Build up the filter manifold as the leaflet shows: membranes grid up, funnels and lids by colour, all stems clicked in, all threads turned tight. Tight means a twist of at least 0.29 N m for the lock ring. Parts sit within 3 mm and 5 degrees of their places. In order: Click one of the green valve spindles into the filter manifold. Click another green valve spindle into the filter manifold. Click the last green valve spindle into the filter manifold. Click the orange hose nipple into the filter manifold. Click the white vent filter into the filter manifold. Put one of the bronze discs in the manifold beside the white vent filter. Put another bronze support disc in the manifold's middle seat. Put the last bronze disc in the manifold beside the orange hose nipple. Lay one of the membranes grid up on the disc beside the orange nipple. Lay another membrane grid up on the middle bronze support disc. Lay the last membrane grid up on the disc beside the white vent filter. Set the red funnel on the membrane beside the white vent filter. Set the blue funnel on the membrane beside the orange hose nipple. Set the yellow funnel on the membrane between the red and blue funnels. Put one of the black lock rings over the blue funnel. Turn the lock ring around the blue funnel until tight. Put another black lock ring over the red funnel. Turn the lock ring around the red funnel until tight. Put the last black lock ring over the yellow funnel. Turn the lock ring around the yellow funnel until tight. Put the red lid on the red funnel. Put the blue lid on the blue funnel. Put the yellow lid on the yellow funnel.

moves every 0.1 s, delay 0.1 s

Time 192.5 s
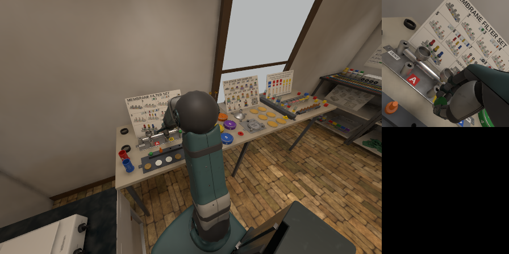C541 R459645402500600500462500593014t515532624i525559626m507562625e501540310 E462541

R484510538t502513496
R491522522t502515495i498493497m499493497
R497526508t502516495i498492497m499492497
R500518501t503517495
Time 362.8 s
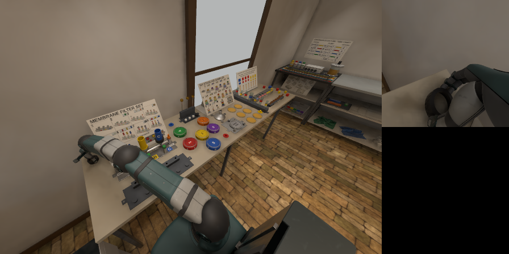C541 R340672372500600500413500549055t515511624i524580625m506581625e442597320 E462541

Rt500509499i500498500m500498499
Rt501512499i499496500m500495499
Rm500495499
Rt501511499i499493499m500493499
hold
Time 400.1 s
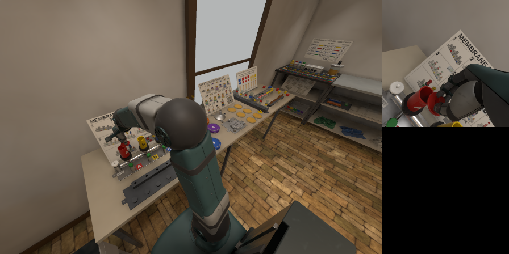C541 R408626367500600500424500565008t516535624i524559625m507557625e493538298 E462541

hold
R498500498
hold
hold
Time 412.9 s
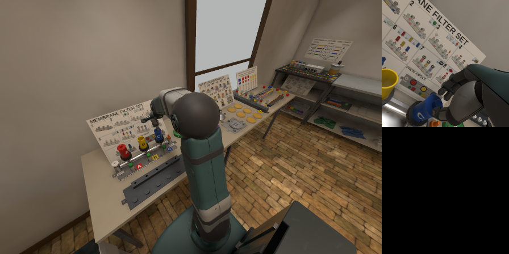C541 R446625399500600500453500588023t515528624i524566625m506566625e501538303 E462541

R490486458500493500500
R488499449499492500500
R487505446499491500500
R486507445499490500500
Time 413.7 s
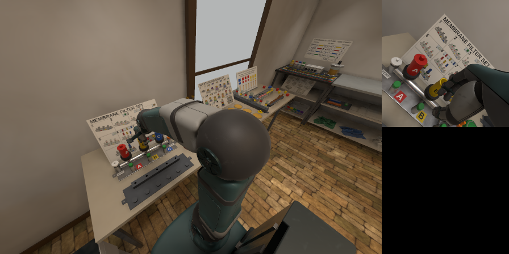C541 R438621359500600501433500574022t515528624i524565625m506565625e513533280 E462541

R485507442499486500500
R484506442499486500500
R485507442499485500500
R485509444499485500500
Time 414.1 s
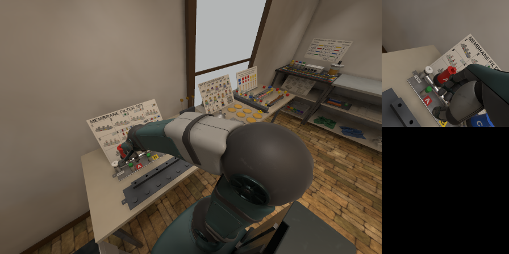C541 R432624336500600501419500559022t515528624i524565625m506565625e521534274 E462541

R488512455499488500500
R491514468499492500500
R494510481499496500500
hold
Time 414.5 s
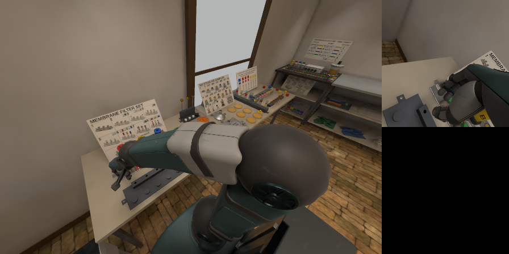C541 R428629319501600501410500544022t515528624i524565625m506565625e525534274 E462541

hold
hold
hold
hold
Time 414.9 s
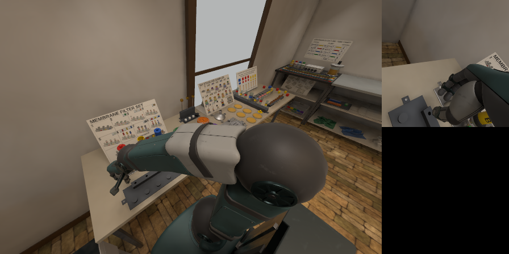C541 R427630317500600500410500543022t515528624i524565625m506565625e524534274 E462541

B500500498
B500500494
B500500488
B500500482
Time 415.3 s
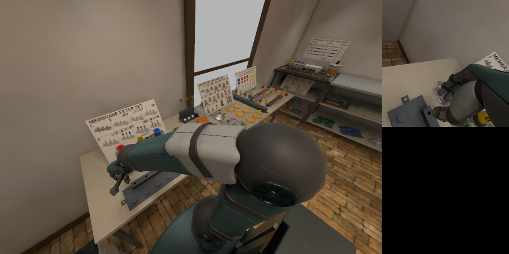C541 R427630317500600500410500543022t515528624i524565625m506565625e524534274 E462541

B500500476
B500500469
B500500463
R500500501 B500500458
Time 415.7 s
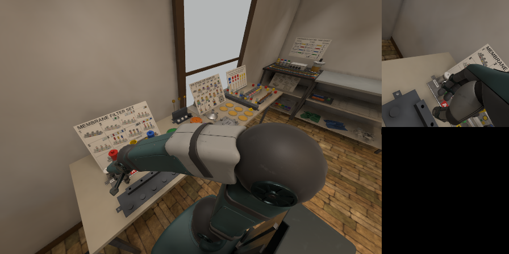C541 R427630317500600500410500543022t515528624i524565625m506565625e524534274 E462541

B500500454
B500500448
R501500500 B500500443
B501500438
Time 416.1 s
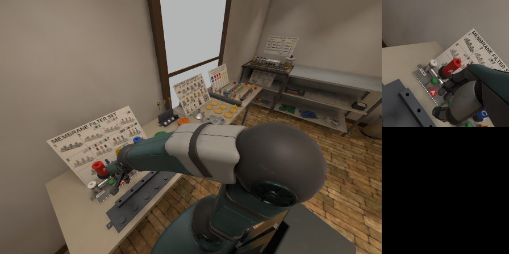C541 R427630317500600500410500543022t515528624i524565625m506565625e524534274 E462541

B501500434
B500500430
B500500427
B500500424
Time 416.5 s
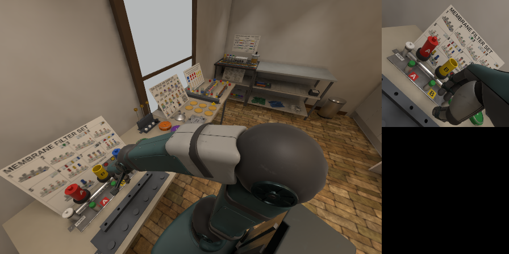C541 R427630317500600500410500543022t515528624i524565625m506565625e524534274 E462541

R500500501 B501500421
B501500419
B500500417
B500500415
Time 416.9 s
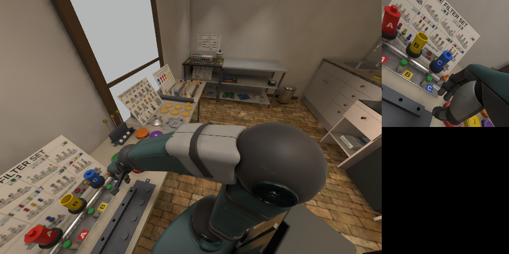C541 R427630317500600500410500543022t515528624i524565625m506565625e524534274 E462541

B500500414
B501500414
B501500414
B500500414
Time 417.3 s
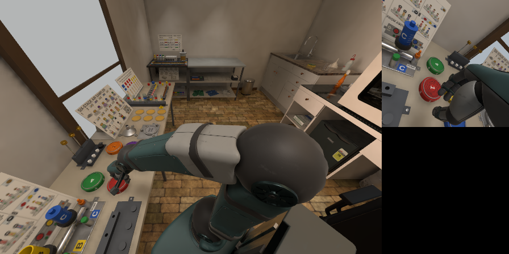C541 R427630317500600500410500543022t515528624i524565625m506565625e524534274 E462541

B500500415
B500500416
B501500419
B501500421
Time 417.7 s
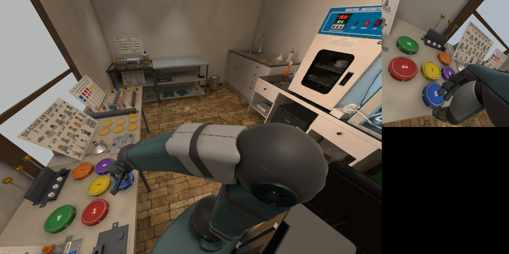C541 R427630317500600500410500543022t515528624i524565625m506565625e524534274 E462541

B500500423
B500500426
B500500430
B501500434
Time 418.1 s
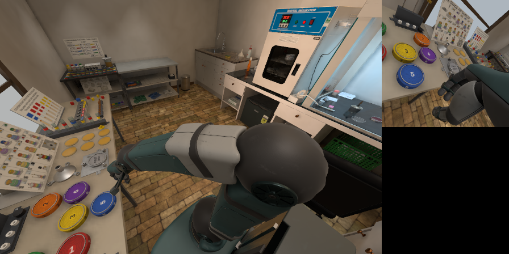C541 R427630317500600500410500543022t515528624i524565625m506565625e524534274 E462541

B501500438
R500500500 B500500442
B500500447
B500500452
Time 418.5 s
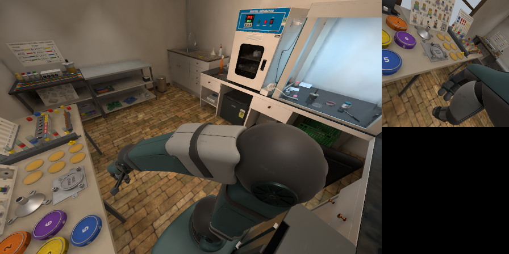C541 R427630317500600500410500543022t515528624i524565625m506565625e524534274 E462541

B500500458
R500500500 B500500464
B500500469
B500500475
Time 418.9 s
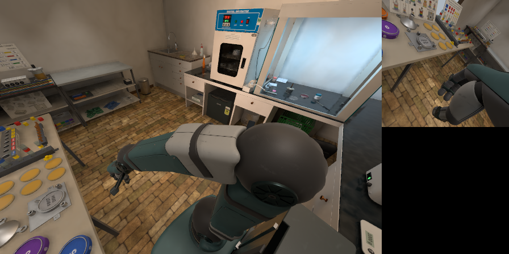C541 R427630317500600500410500543022t515528624i524565625m506565625e524534274 E462541

R500500500 B500500481
B500500488
R500500499 B500500494
B502500498
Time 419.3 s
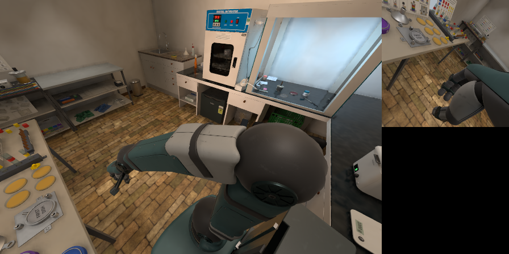C541 R427630317500600500410500543022t515528624i524565625m506565625e524534274 E462541

B506500500
R499500501500500500500 B512500501
B518500502
B525500502
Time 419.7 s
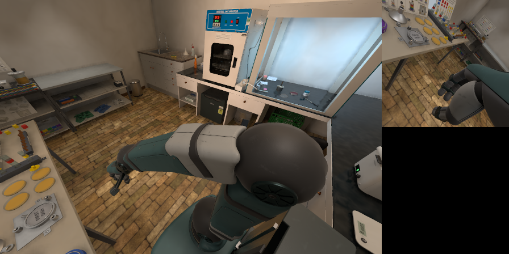C541 R427630317500600500410500543022t515528624i524565625m506565625e525534274 E462541

B530500502
B536500503
B541500503
B546500503
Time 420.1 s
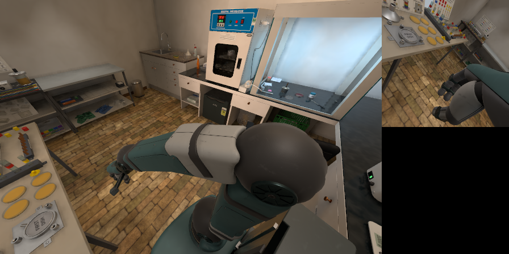C541 R427630317500600500410500543022t515528624i524565625m506565625e525534273 E462541

B550500503
B554500504
B559500504
B563500504
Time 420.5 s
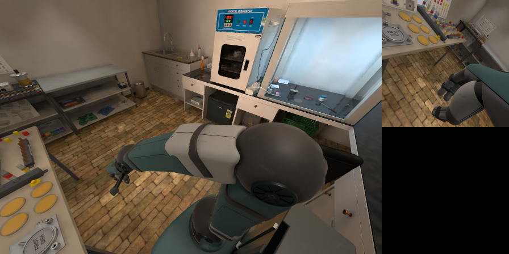C541 R427630317500600500410500543022t515528624i524565625m506565625e526534272 E462541

B566500504
B568500505
B570501505
B572501505
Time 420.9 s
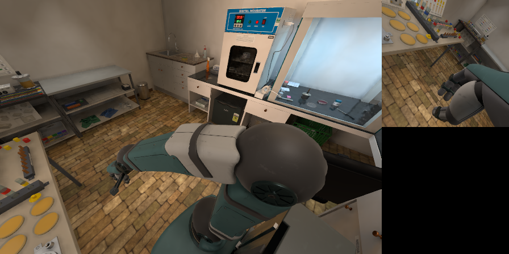C541 R427630317500600500410500543022t515528624i524565625m506565625e526534272 E462541

B573500503
B574500503
B575500505
B574500505
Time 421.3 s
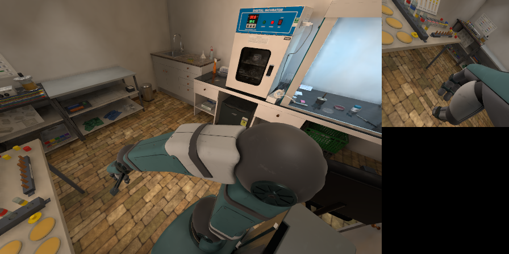C541 R427630317500600500410500543022t515528624i524565625m506565625e527534271 E462541

B573500504
B572501505
B570501505
B567500503
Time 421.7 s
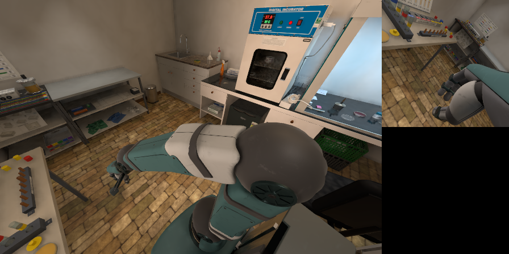C541 R427630316500600500410500543022t515528624i524565625m506565625e527534271 E462541

B565500502
B562500504
B558500504
B554500504
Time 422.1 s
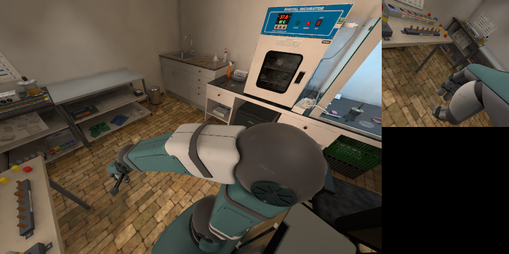C541 R427630316500600500410500543022t515528624i524565625m506565625e526534272 E462541

B550500504
B545500503
B540500502
B534500502
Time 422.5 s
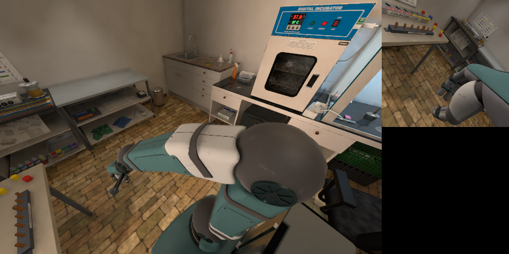C541 R427630316500600500410500543022t515528624i524565625m506565625e526534272 E462541

B529500502
B523500502
B517500501
B511500500
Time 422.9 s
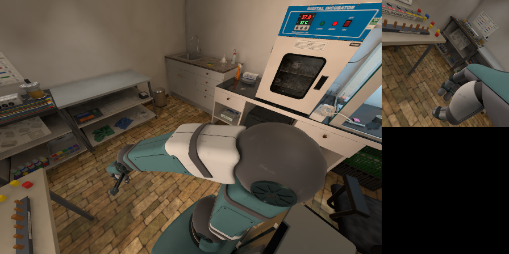C541 R427630316500600500410501543022t515528624i524565625m506565625e525534273 E462541

B505500500
B503500505
B507500516
B513501530
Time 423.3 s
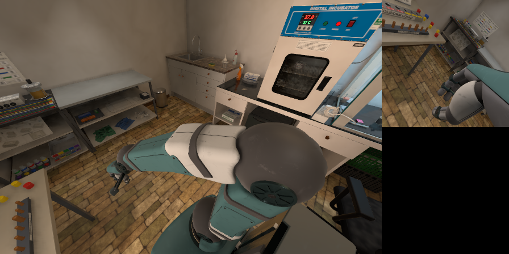C541 R427630317500600500410500543022t515528624i524565625m506565625e524534274 E462541

B518501543
R500500499 B523501553
R500500499 B527502563
B530502570
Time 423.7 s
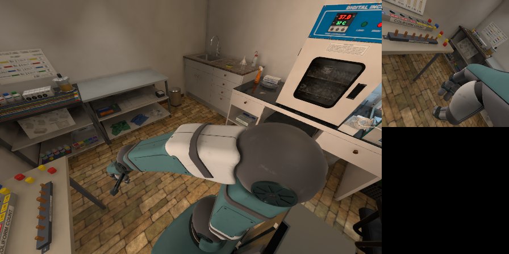C541 R427630316500600500410500543022t515528624i524565625m506565625e525534273 E462541

R499500500 B532502573
B533502574
B532503574
B530502570
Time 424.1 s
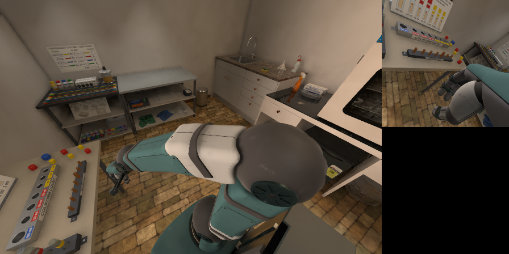C541 R427630316500600500410500543022t515528624i524565625m506565625e526534273 E462541

B527502562
B524502554
B519501544
B514501531
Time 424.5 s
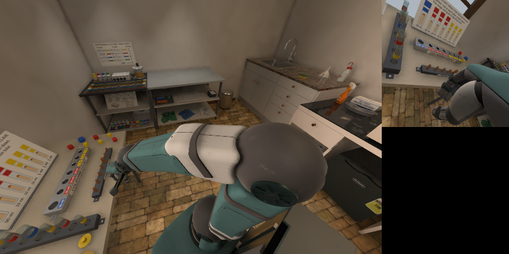C541 R427630316500600500410500543022t515528624i524565625m506565625e525534273 E462541

B508501518
R501500500
hold
hold
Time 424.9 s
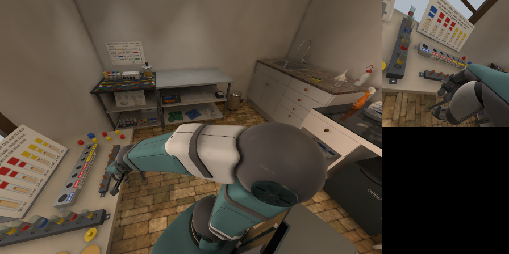C541 R427630316500600500410500543022t515528624i524565625m506565625e524534274 E462541

hold
hold
E512503
E537509
E570517
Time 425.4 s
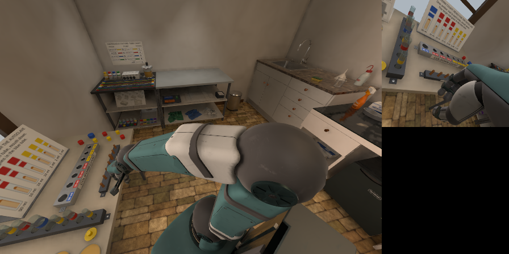C541 R428630317500600500410500544022t515528624i524565625m506565625e525534274 E462541

E602525
E628531
E643535
E646536
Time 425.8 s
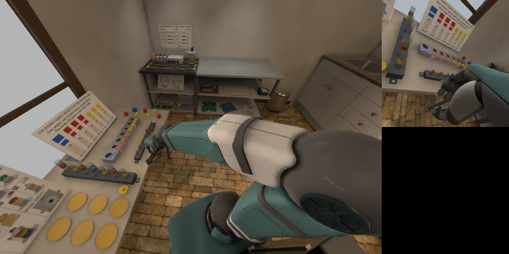C546 R465628338500600500432500574022t515528624i524565625m506565625e539532262 E484546

E637534
E615528
E583520
R501500500 E548511
